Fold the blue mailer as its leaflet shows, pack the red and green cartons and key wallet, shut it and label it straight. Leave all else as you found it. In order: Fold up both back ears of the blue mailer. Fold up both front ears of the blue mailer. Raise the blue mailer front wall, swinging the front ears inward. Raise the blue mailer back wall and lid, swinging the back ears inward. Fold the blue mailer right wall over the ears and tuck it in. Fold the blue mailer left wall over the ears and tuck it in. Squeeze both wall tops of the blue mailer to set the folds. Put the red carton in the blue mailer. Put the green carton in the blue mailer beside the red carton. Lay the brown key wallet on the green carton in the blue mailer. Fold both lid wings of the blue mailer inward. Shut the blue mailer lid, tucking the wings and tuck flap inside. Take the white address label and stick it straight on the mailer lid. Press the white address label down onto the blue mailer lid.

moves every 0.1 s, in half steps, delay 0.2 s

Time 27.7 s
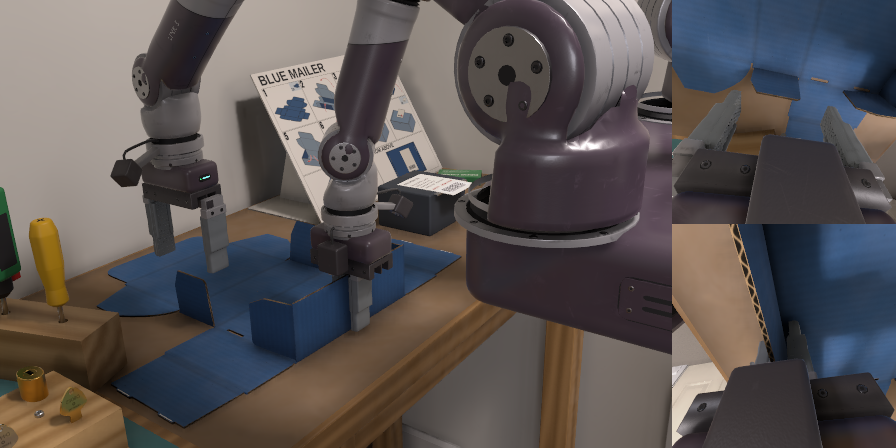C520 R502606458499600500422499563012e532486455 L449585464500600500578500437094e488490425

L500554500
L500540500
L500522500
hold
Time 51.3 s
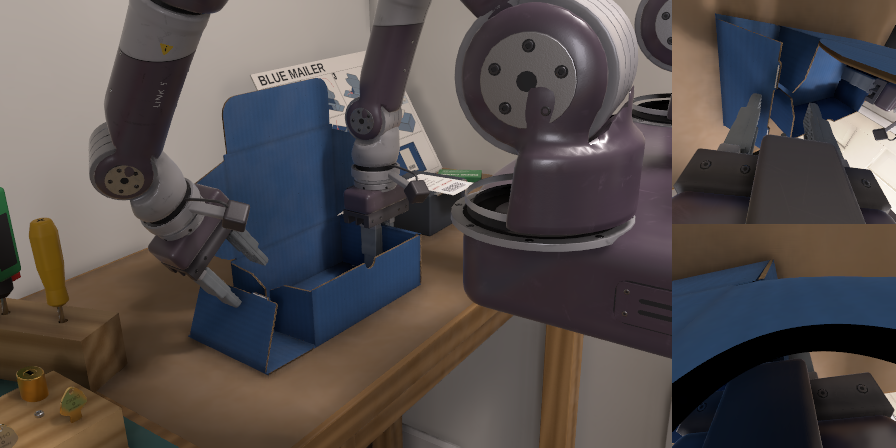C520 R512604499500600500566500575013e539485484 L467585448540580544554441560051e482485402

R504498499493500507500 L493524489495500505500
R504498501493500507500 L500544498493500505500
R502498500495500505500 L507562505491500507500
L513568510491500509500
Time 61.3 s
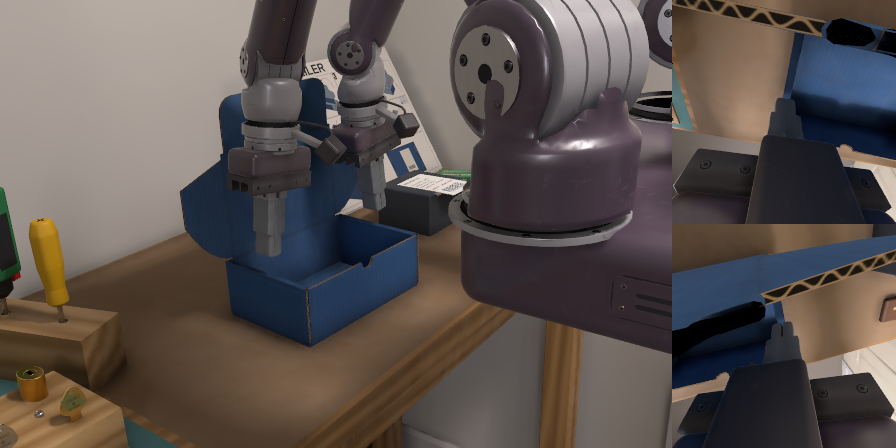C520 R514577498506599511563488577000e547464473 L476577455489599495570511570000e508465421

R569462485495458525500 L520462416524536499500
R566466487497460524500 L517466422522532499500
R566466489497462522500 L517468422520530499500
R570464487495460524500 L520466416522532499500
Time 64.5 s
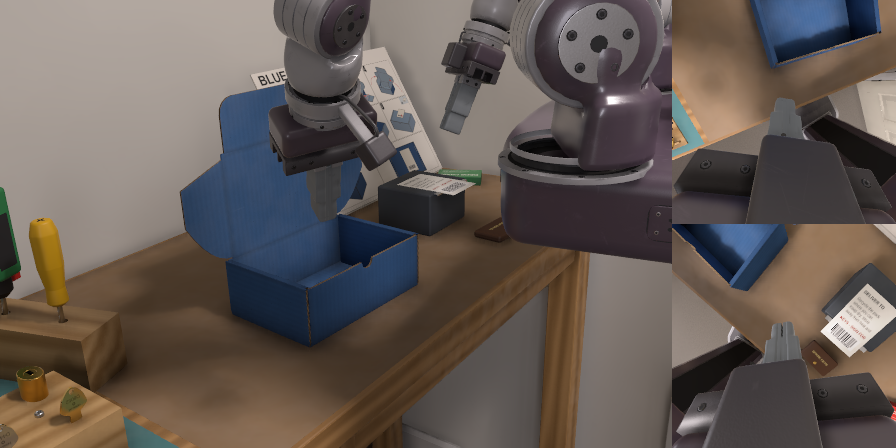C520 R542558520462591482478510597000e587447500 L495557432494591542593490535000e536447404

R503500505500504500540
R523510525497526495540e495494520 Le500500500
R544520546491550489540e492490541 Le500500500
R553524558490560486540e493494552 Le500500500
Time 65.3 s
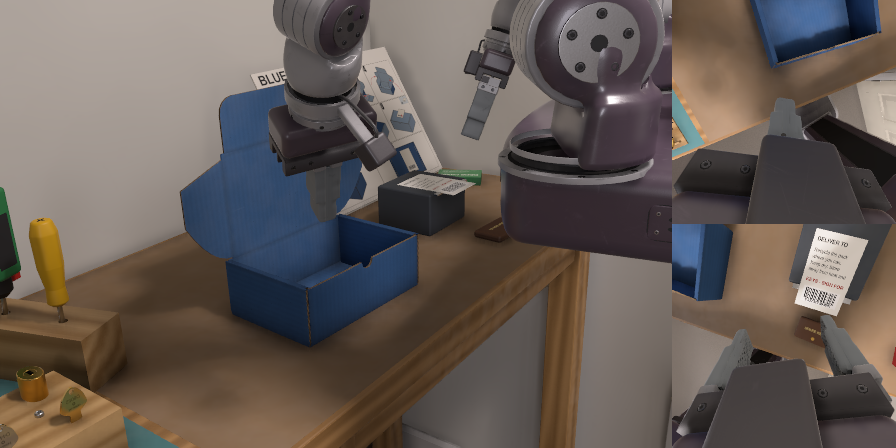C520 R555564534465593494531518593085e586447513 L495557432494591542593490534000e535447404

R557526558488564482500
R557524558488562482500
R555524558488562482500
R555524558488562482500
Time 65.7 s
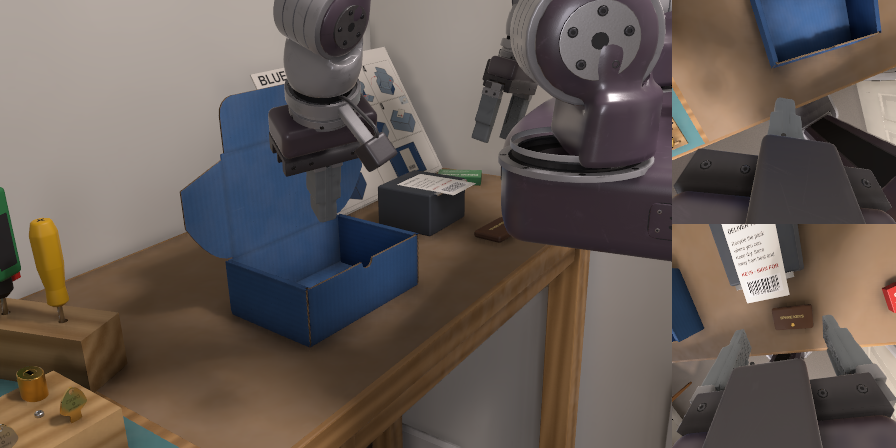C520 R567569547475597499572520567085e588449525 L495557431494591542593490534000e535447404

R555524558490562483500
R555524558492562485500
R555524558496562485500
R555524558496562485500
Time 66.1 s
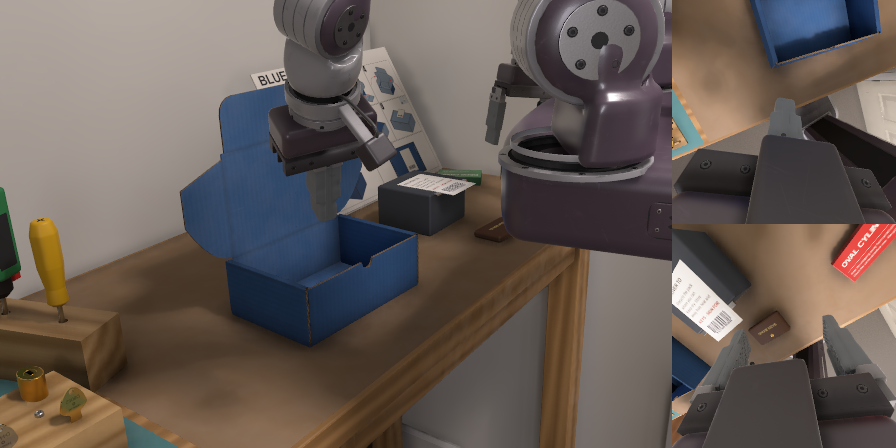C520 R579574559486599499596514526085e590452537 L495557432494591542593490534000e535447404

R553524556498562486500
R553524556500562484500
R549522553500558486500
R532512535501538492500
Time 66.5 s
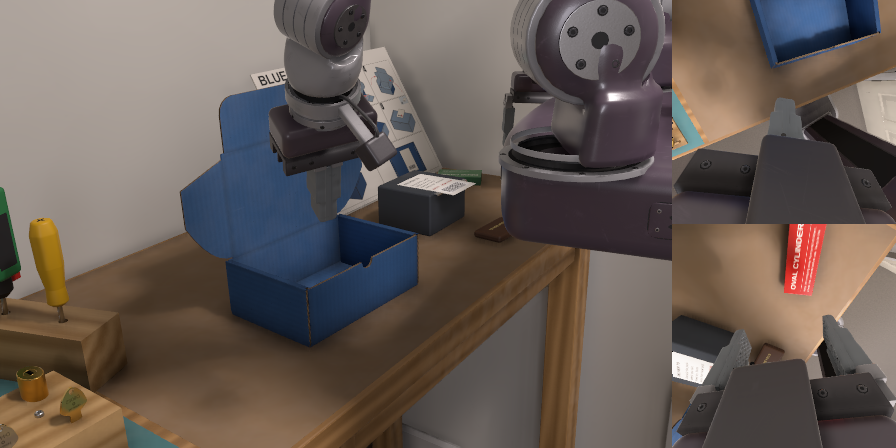C520 R591580572496600500598504480085e594459546 L495557432494591542593490535000e535447404

hold
R502498498
R501498496500500498500
hold
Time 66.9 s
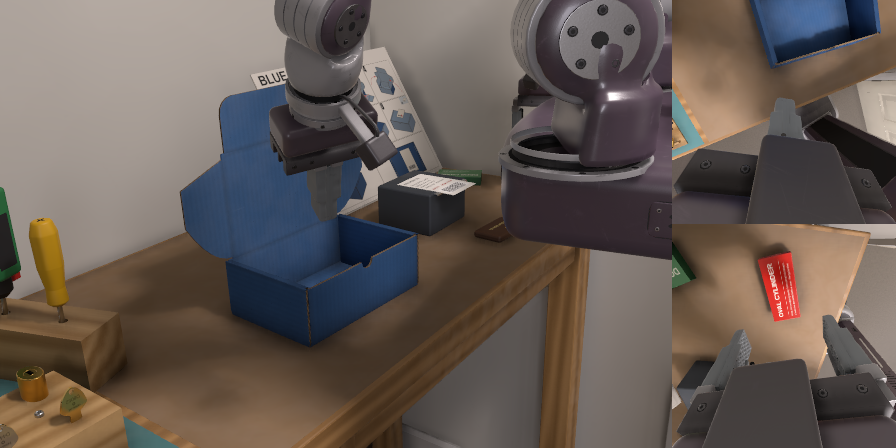C520 R595582576500600500593500464085e596461548 L495557432494591542593490535000e535447404

hold
R505534511500500500497
R507566521500498500500
R509578523500498500497
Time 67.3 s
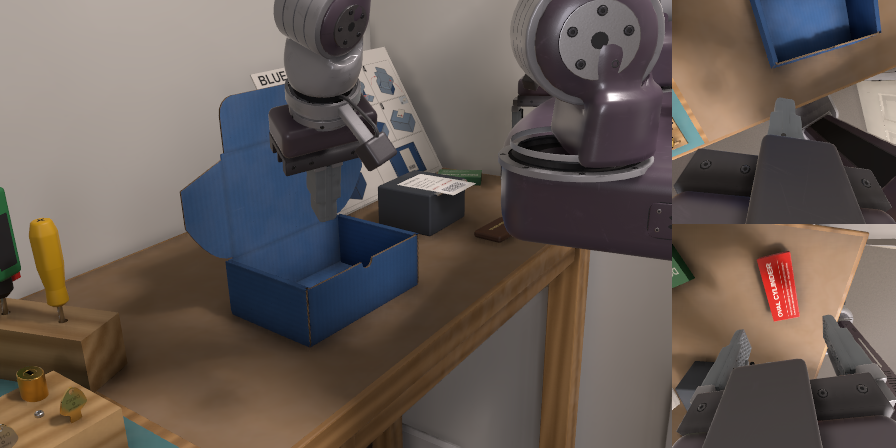C520 R595584577500600500593500464083e596464550 L495557431494591542593490535000e535447404

R508572517
R505558511502500500497
R503542505
R502530500502500500497
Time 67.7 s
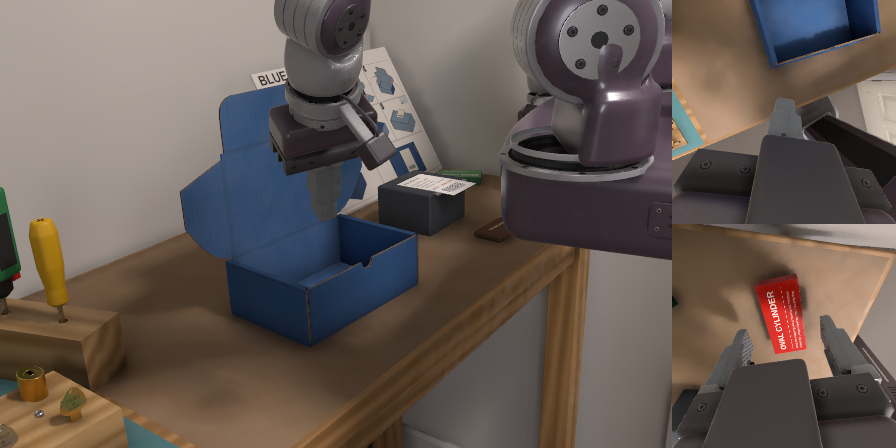C520 R596600582500600499594500465077e597478558 L495557432494591542593490535000e535447404

R502522500
R500512498502500500497
hold
R500498498500500500497
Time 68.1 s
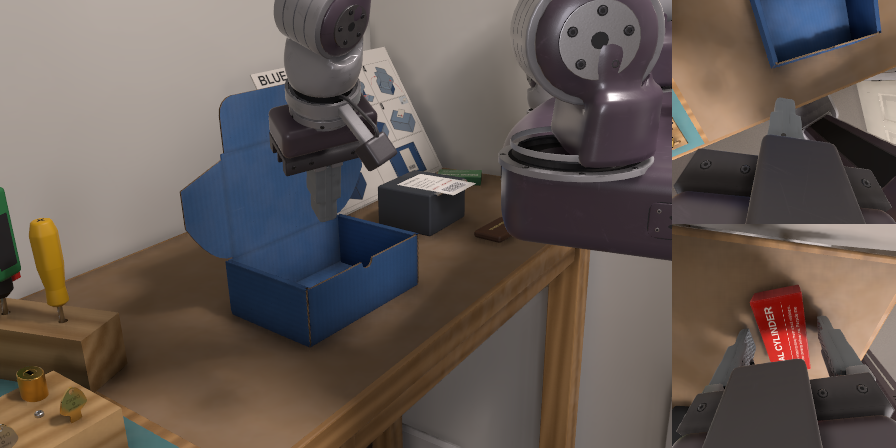C520 R597605582500600500593500465071e597483560 L495557432494591542593490535000e535447404

hold
R500498498500500500497
hold
R500498498500500500497
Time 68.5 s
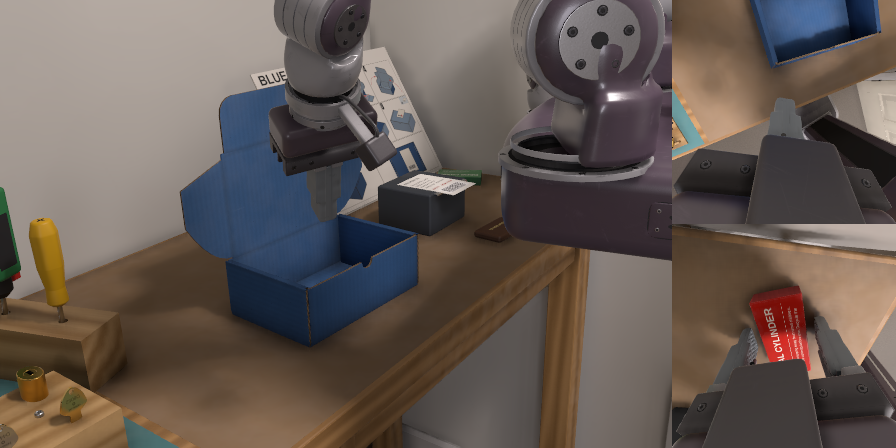C520 R597605582500600500593500464065e597483560 L495557432494591542593490535000e535447404

hold
R500496498500500500497
hold
R500498498502500500497
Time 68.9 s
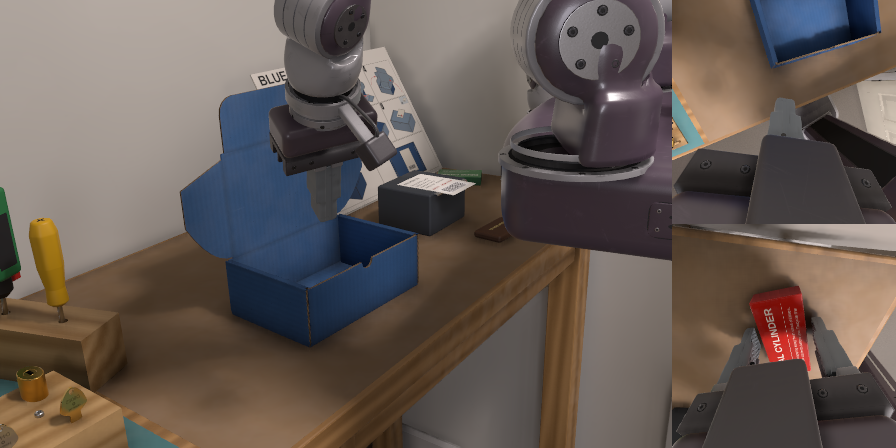C520 R597605582500600500593500464059e597483560 L495557432494591542593490535000e535447404

hold
R500498498500500500497
hold
R498498498500500500497
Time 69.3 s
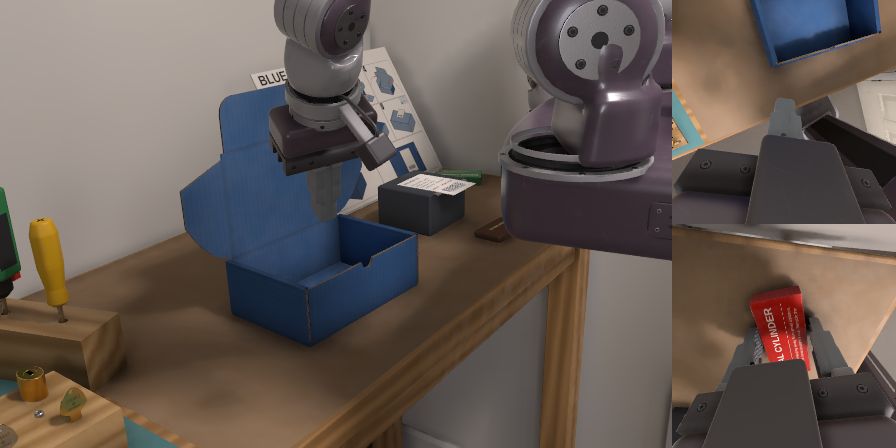C520 R597605582500600500593500465053e597483560 L495557432494591542593490535000e535447404

hold
R500498498500500500497
hold
R500498498500500500497
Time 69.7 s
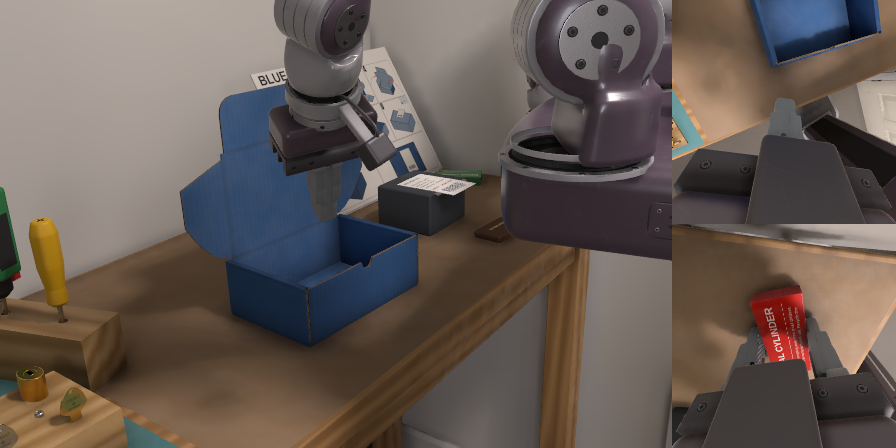C520 R597605582500600500594500465047e597483560 L495557432494591542593490535000e535447404

hold
R500498498500500500497
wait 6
R498496498
hold
hold
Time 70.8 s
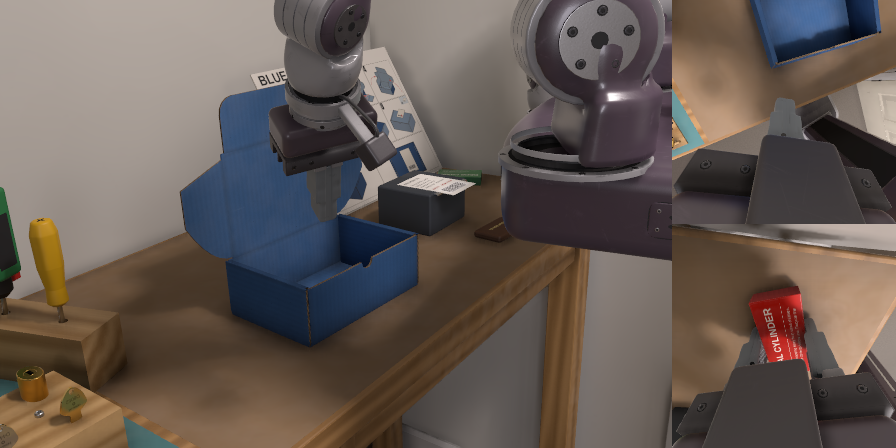C520 R597605582500600500593500465044e597483560 L495557432494591542593490535000e535447404

hold
R500450498
R500404498
R499388494
R498396488
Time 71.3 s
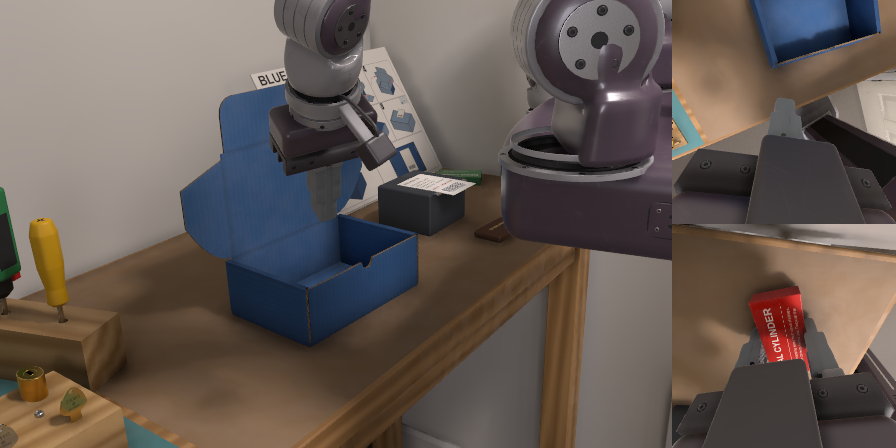C520 R597599582500600500593500464044e597474556 L495557432494591542593490535000e535447404

R492418483
R483442476500498500500
R467464457498490500500
R452476441496482499500
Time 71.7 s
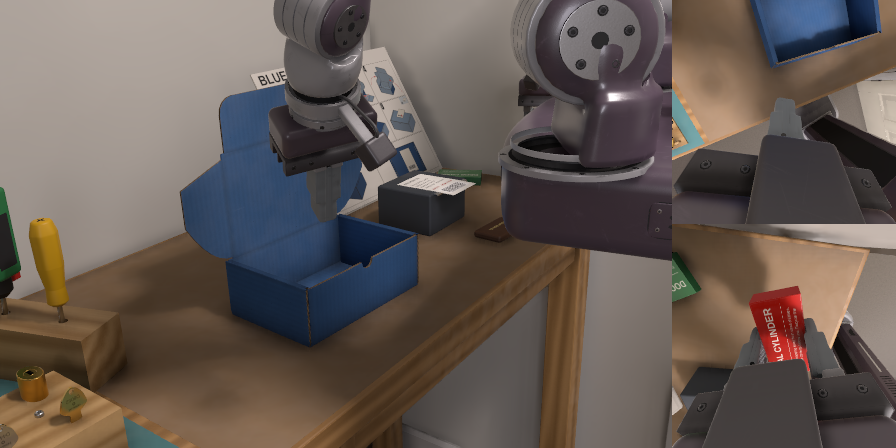C520 R595580579500600500594500465044e596460547 L495557432494591542593490535000e535447404

R440486425492478499500
R433494414490476499500
R430498410490474499500
R430498410490474497500
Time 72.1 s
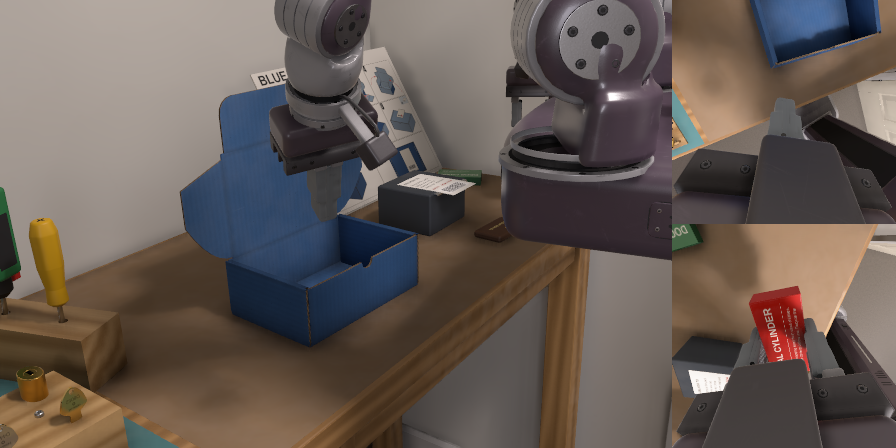C520 R584576566501600497597498478044e587455540 L495557432494591542593490535000e535447404

R430498410492476497500
R432498410494476497500
R431498412494474497500
R429498412496474497500
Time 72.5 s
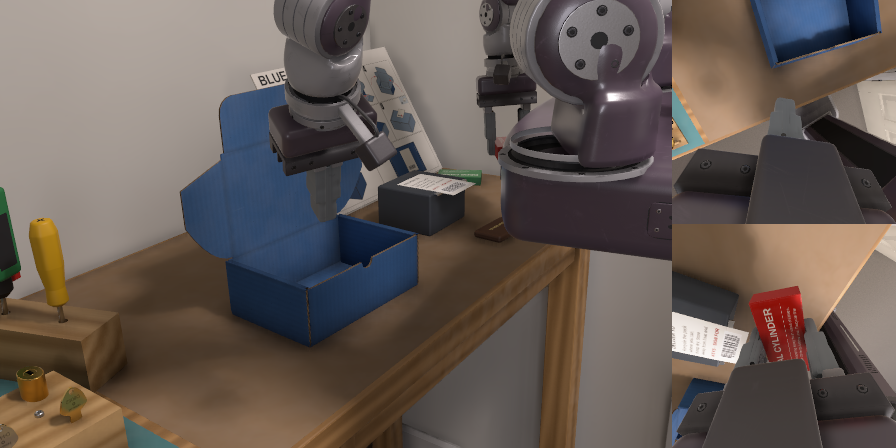C520 R569576547505600492600494496044e573453533 L495557432494591542593490535000e535447404

R429500414500476500500
R429500414500476500500
R428498418500476500500
R426498421502474500500
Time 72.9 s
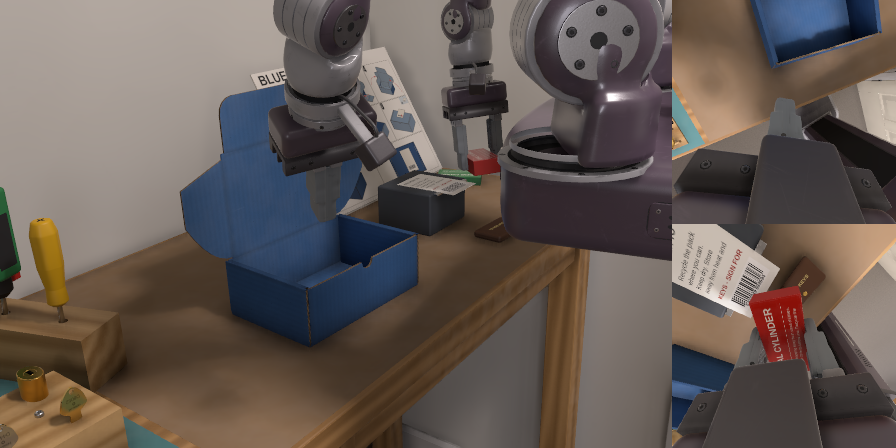C520 R553576529509599493599492515044e558452520 L494557432494591542593490535000e535447404

R422500423503474505500
R419500424503476506500
R417500426501476506500
R415500426501476508500
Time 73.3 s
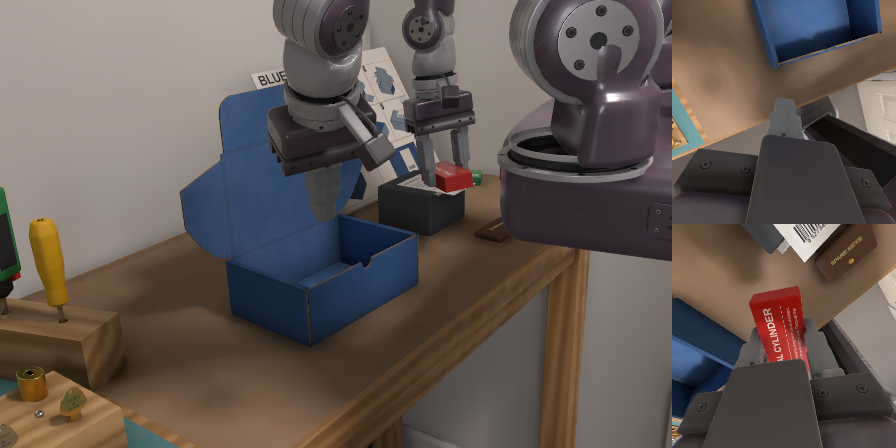C520 R536577512510599497594492533044e548453505 L494557432494591542593490535000e535447404

R415500426501476510500
R415500426499474510500
R417500426499476508500
R415500426499476508500
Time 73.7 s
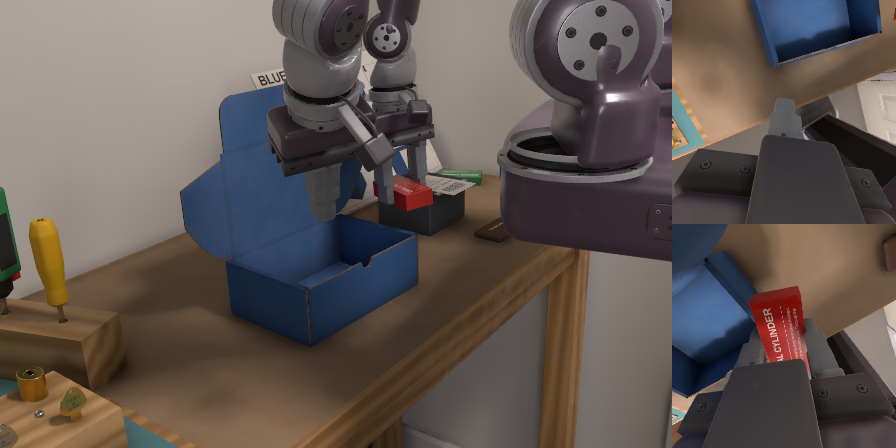C520 R518577496505600500587495550044e541457492 L494557431494591542593490535000e535447404

R415500426499476506500
R415500426497476504500
R415500426497476504500
R423500431499476504500
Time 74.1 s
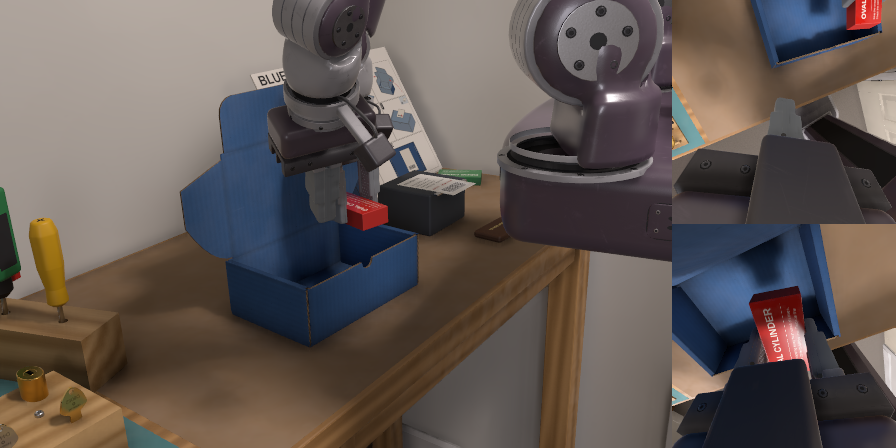C520 R500578481501600501576498564044e535463481 L494557431494591542593490535000e535447404

R454498455500484502500
R484496484
hold
hold
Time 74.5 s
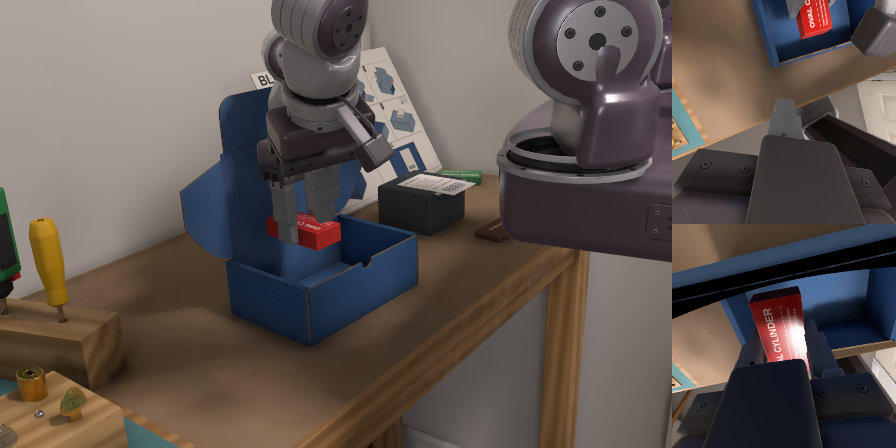C520 R487578469501600501567499574044e531469476 L494558431494591542593490535000e535447404

hold
hold
R502498502
R504498503
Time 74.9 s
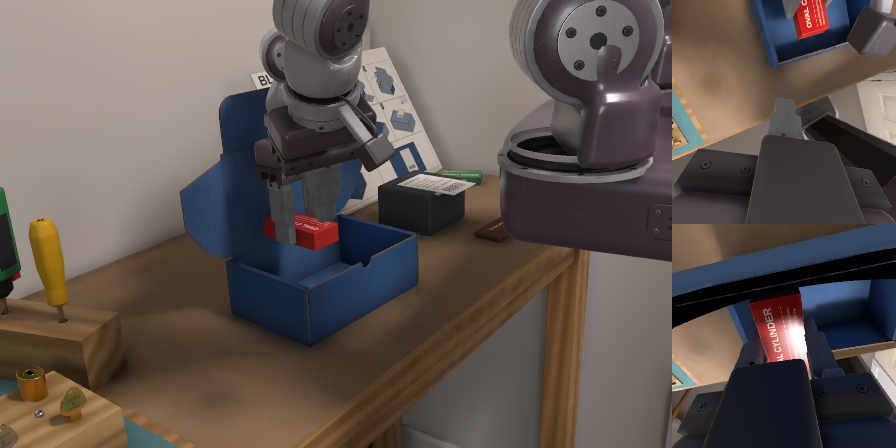C520 R487578469500600500567500574044e531469476 L494557431494591542593490535000e535447404

hold
hold
hold
R499534506
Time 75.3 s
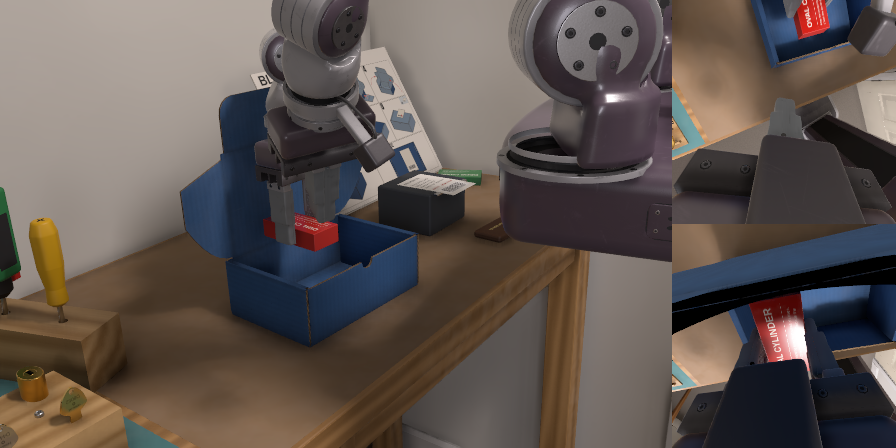C520 R487578469500600500567500574044e531469476 L494557431494591542593490535000e535447404

R495572509
R492586511
R493580509
R497564508
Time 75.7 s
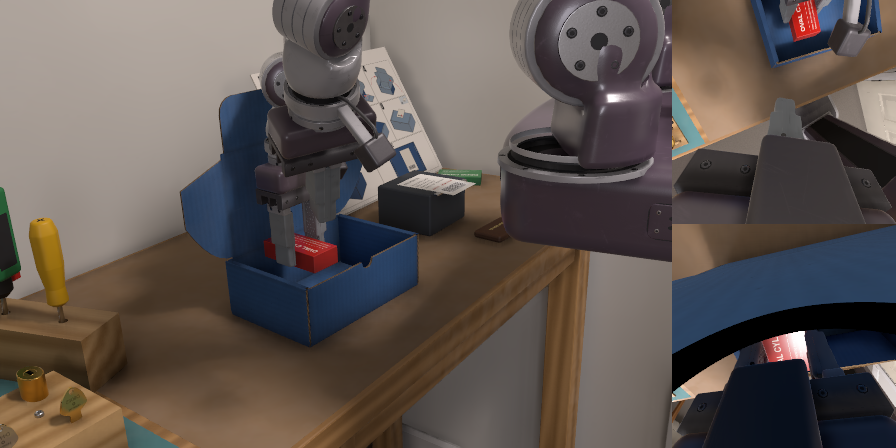C520 R485591471501600500567499574044e526478476 L494557431494591542593490535000e535447404

R499546506
R499532504
R502524502
R502512502
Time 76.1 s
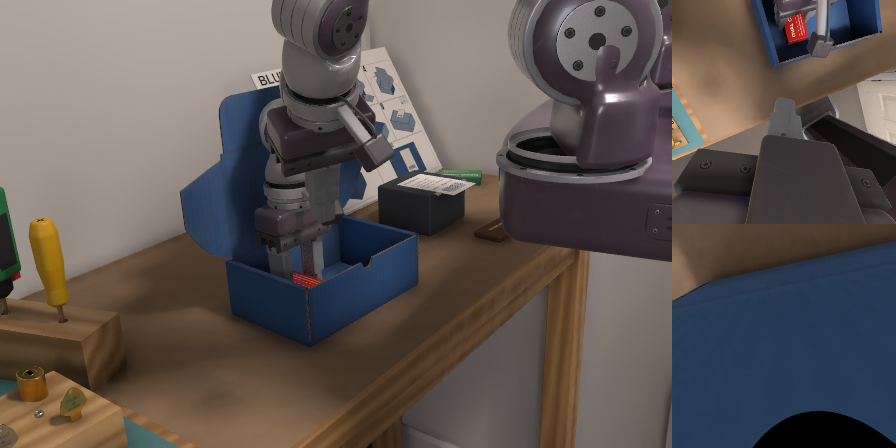C520 R484602472501600500567499574044e522488476 L494557431494591542593490535000e535447404

hold
hold
hold
R502498500500500500513
hold
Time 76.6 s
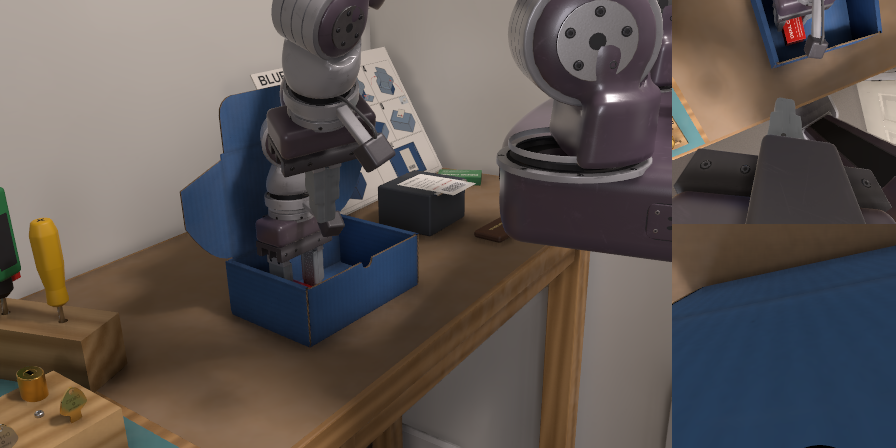C520 R484604472500600500567499574044e522489477 L494557431494591542593490535000e535447404

hold
hold
R504474501
R504430499
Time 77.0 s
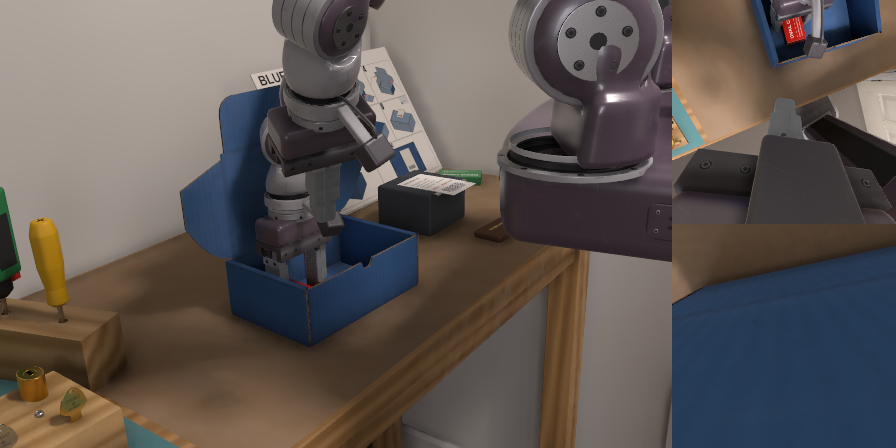C520 R484604472500600500567499574057e522490477 L494557431494591542593490535000e535447404

R505396497
R505388497
R504388499500500500527
R502388500
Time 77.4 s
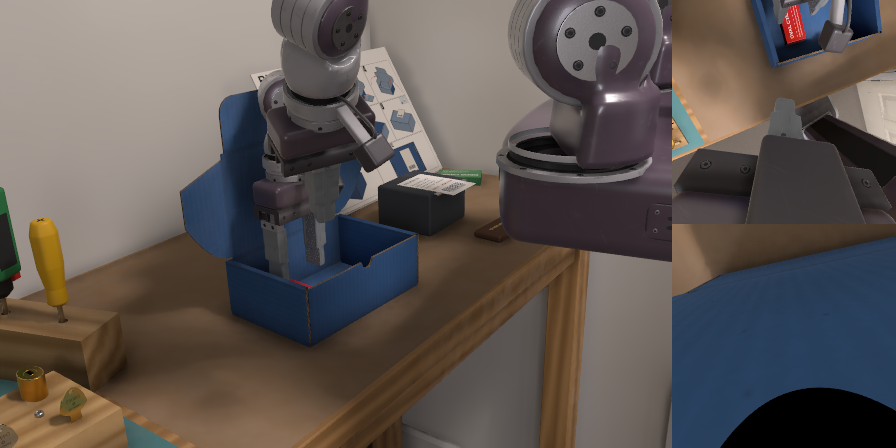C520 R485586471500600500567500574057e528475477 L494557431494591542593490534000e535447404

R504394503
R507400505
R516414512500502498500
R531432524500508500500
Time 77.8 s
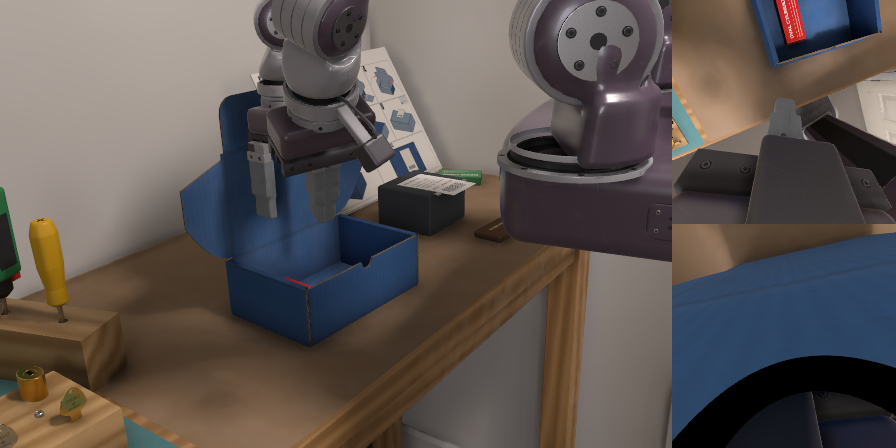C520 R485563472499600500567500574084e537460478 L494557431494591542593490534000e535447404

R547448539500524500500
R563462553500546500500
R576476565502558500500
R583488572502560500500
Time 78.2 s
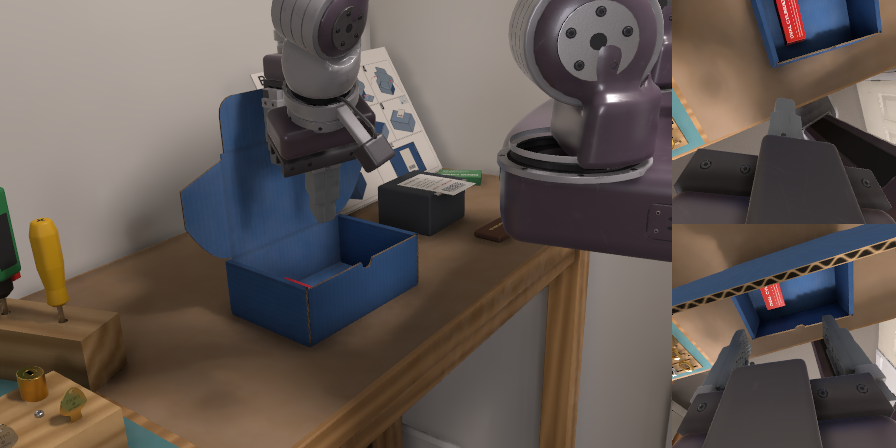C520 R494551479499600500579501561084e547450483 L494557431494591542593490534000e535447404

R587496574502558502500
R587498572502556502500
R589498573502556500500
R589498575502556500500
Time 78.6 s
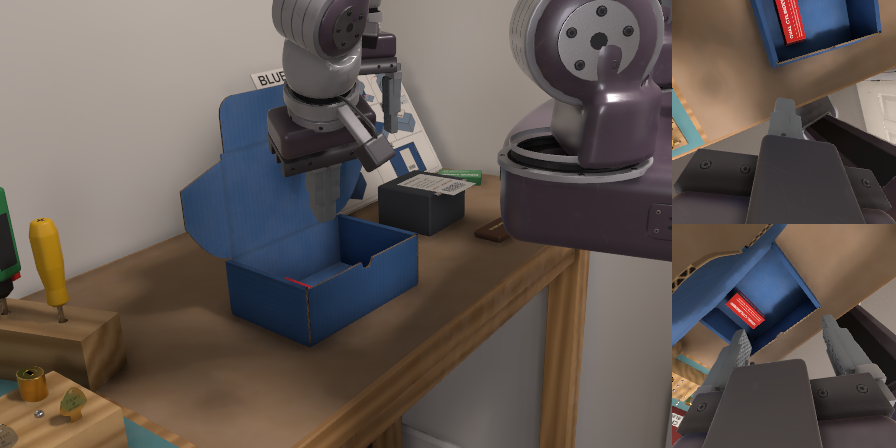C520 R512550495497600501598502522084e559442490 L494557431494591542593490534000e535447404

R587498574502556500500
R585500576502556500500
R580500581502558500500
R573498589502558500500
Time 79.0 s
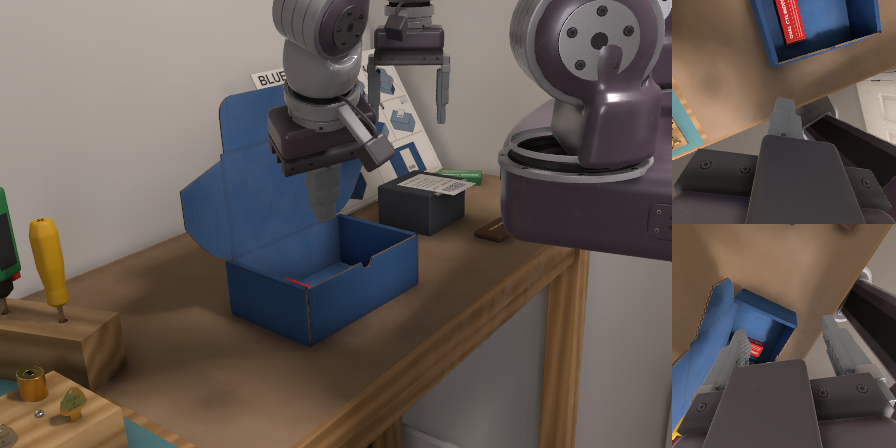C520 R530550511497600503598504481084e570438495 L495557431494591542593490534000e535447404

R559498597502556500500
R547500603504552499500
R536500608504550499500
R527500611504548501500
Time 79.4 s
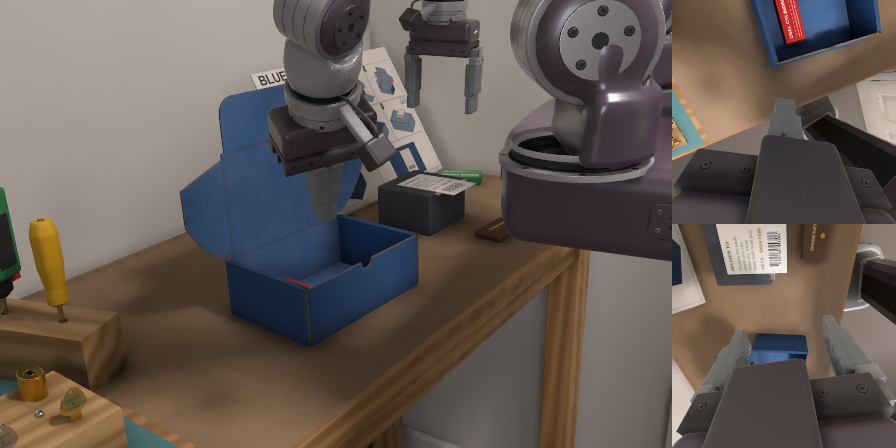C520 R543550531497600504582504443084e576438503 L495557431494591542593490534000e535447404

R521500612504548501500
R517500613502546500500
R517500613502546500500
R517500611504546501500
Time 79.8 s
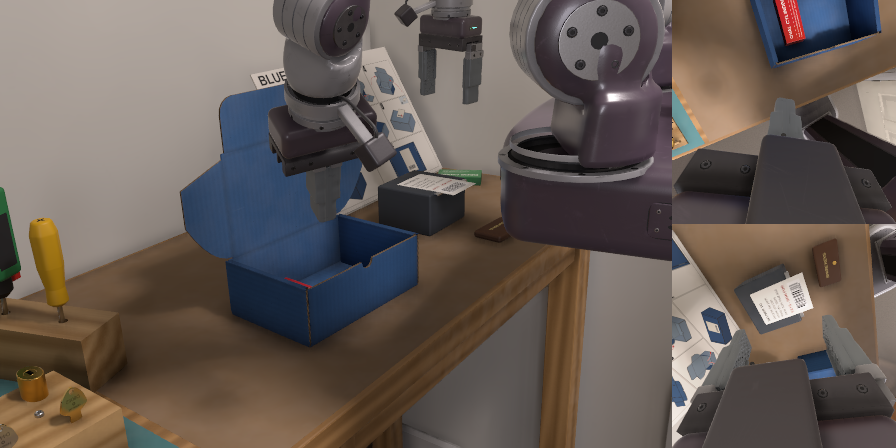C520 R547550555498600505557505418084e575442516 L495557431494591542593490535000e535447404

R517500613504548501500
R517500613504548501500
R517500611504546501500
R517500611504546501500
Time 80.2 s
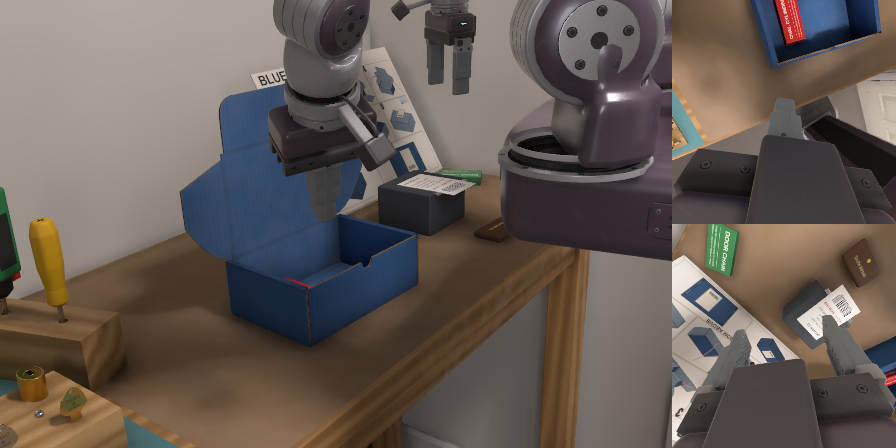C520 R550550579500600506525506403084e575449529 L495557432494591542593490535000e535447404

R515506609504550501500
R515516601504552501500
R513530584504544501500
R511544564504526503500
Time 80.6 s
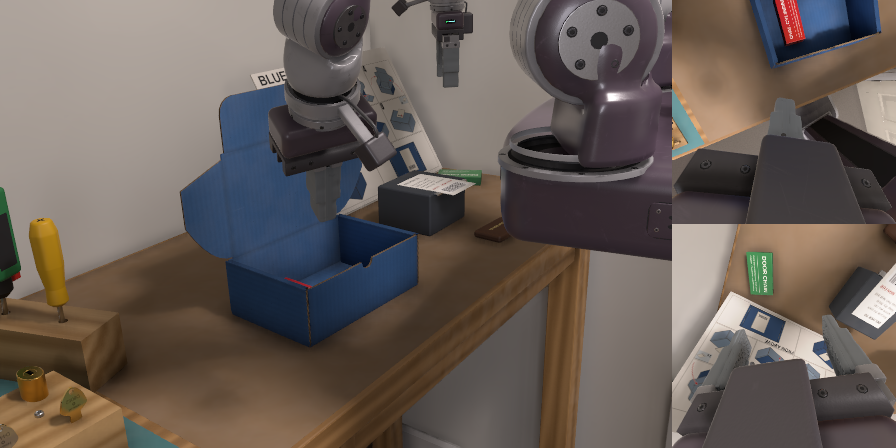C520 R553552602502600506489506401084e575461543 L495557432494591542593490535000e535447404

R508562542504512501500
R505578523504504501500
R501592508
R500604500
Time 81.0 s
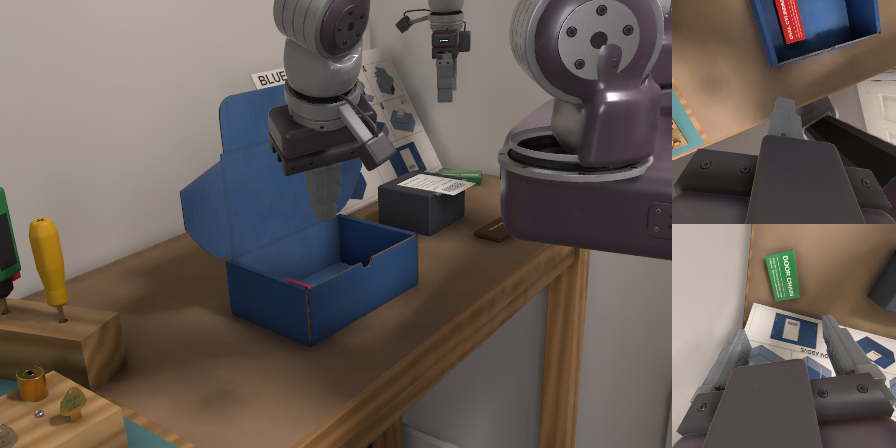C520 R555565613502600507477507403084e574474552 L495557432494591542593490535000e535447404

R500582498
R503540496
hold
R501498496
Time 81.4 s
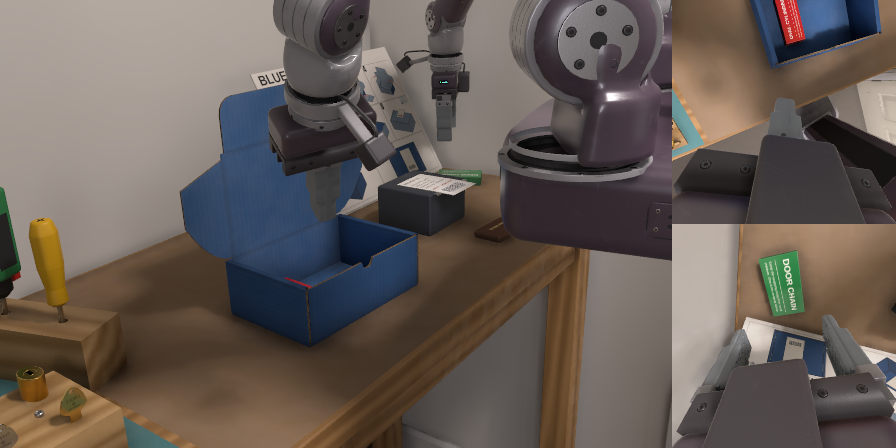C520 R555581613502600507477507403084e573484556 L495557432494591542593490535000e535447404

hold
hold
hold
hold
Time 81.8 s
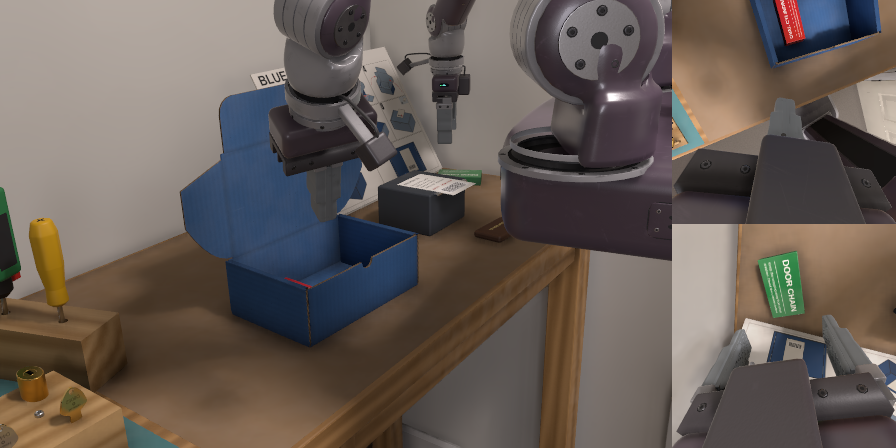C520 R555582613502600508477508403084e572484556 L495557432494591542593490535000e535447404

R501496496
hold
hold
hold
R513532494500500500497
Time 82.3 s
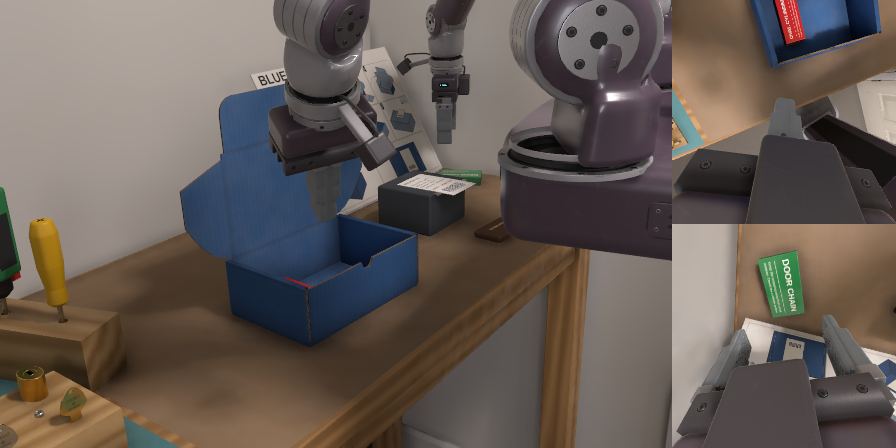C520 R555581613502600508477508403084e572484556 L495557432494591542593490535000e535447404

R525566491500498500500
R528578490
R523570493500498500497
R517554496
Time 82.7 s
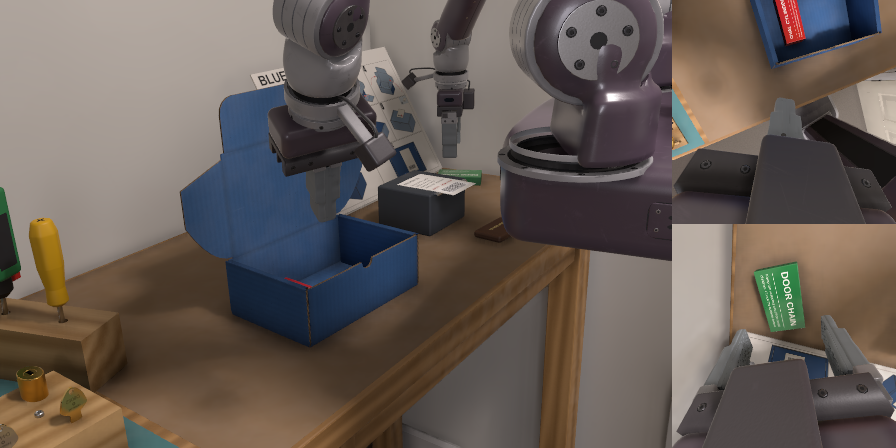C520 R558593612502600507478507403081e574490558 L495557432494591542593490535000e535447404

R510540497
R506528497
R505520497
R502510498
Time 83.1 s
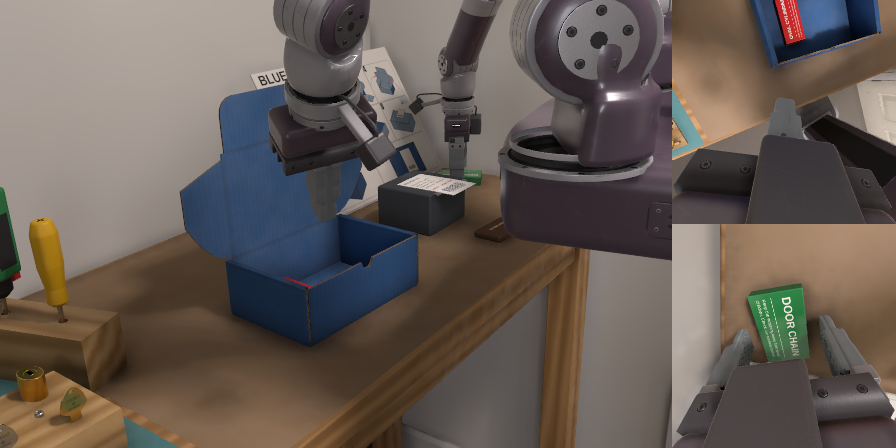C520 R561603611502600507479507403078e574498560 L495557432494591542593490535000e535447404

hold
hold
R500496498502500500497
hold
